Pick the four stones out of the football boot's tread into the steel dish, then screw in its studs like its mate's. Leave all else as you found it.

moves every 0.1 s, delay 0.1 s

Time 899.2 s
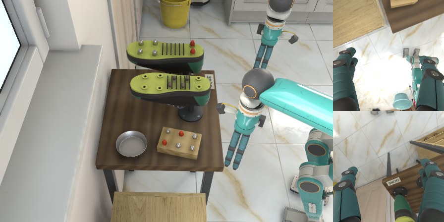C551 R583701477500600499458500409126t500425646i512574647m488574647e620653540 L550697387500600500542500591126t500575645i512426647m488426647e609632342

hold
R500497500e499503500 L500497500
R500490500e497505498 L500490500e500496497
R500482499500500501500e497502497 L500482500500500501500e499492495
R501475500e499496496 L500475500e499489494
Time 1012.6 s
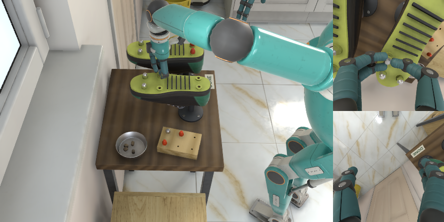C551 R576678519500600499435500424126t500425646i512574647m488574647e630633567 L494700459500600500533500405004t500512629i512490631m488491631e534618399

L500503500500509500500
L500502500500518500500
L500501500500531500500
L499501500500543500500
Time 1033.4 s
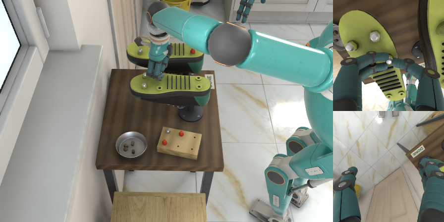C551 R576678519500600499435500424126t500425646i512574647m488574647e630633567 L493701459500600500549500587005t500515630i512492631m488491632e533621399

L500500501500547500500t500491495e498506497
L500500501500539500500t500493496i500505497
L500500500500533499500t500492495i500506496m500508495
L500500501500528500500t500491494i500508495
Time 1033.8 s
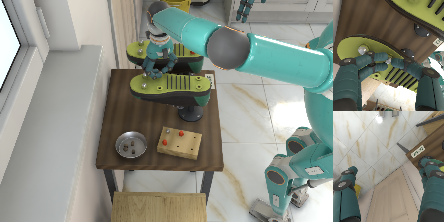C551 R576678519500600499435500424126t500425646i512574647m488574647e630633567 L494701459500600500592500540005t500514630i512490631m488491631e532622398

L499501501500517500500i500510495
Li500510494
Lm500505497
hold
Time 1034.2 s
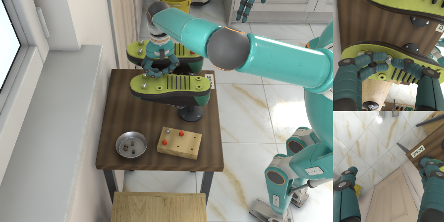C551 R576678519500600499435500424126t500425646i512574647m488574647e630633567 L494701459500600500598500521005t500514630i512489631m488493631e532623397

Lt500493496i500508496m500504498
Lt500497499i500503499m500501499
L500500501500499500500t500501500i500499500m500499500
Lt500502500i500498500m500497500
L499500501500498500500t500504500i500496500m500496500
Lt500504500i500496500m500495500
L500497501500497500500t500501500
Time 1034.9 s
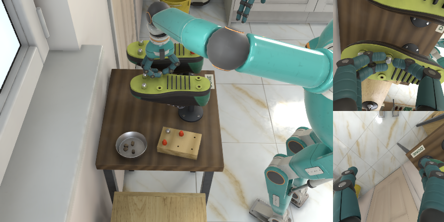C551 R576678519500600499435500424126t500425646i512574647m488574647e630633567 L494701459500600500598500522010t500517630i512487631m488492630e532623397

L501489500500490500500i500498500m500496501
L503481495500482500500m500494501
L510483481500474500500m500496500
L517490466500468500500m500498500
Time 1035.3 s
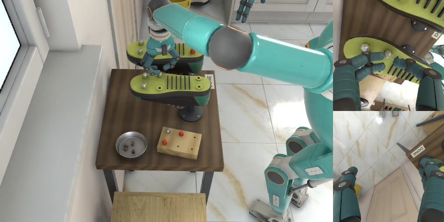C551 R576678519500600499435500424126t500425646i512574647m488574647e630633567 L495696457500600500592500540014t500517630i512484631m488486631e533621396

L520496459500465500500t500499500i500501500
L522499457500464500500i500501499
L523500456500464499500
L522501457500464499500
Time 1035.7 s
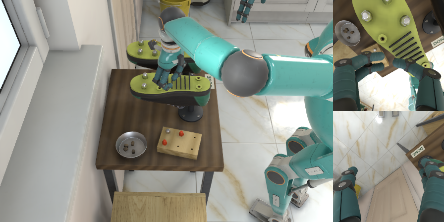C551 R576678519500600499435500424126t500425646i512574647m488574647e630633567 L502694442499600501565500576014t500516630i512485631m488485631e538621377

L521510459499464499500
L518520464499464500500
L512533477499465500500e511511481
L506543489500465499500e502500498
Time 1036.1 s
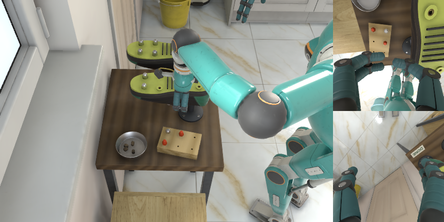C551 R576678519500600499435500424126t500425646i512574647m488574647e630633567 L511700423499600500511500599014t500516630i512485631m488485631e546631358

L502546497500464499500
L500544500500464500500
L500538500500464500500
L500532500500466500500
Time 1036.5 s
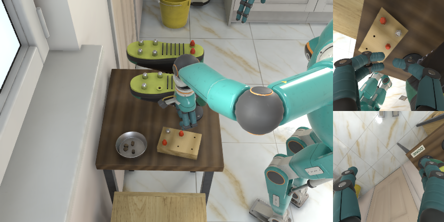C551 R576678519500600499435500424126t500425646i512574647m488574647e630633567 L512719421500600500459500591014t500516630i512485631m488485631e545630360

L500523500500472501500
L500516500500478501500
L500508500500487500500
hold
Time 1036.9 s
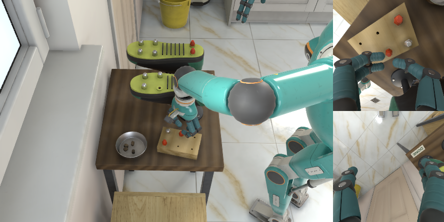C551 R576678519500600499435500424126t500425646i512574647m488574647e630633567 L512728421500600500430500571014t500516630i512485631m488485631e541629365

hold
hold
L499506500
L498511499
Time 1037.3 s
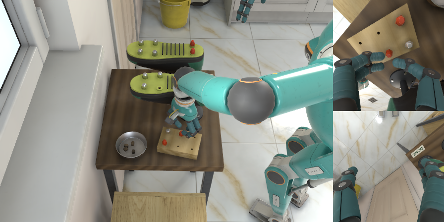C551 R576678519500600499435500424126t500425646i512574647m488574647e630633567 L512729421500600500427500568014t500516630i512485631m488485631e541629365

L498512499
L498511499
L499508500e497497509
L499505500e498496506
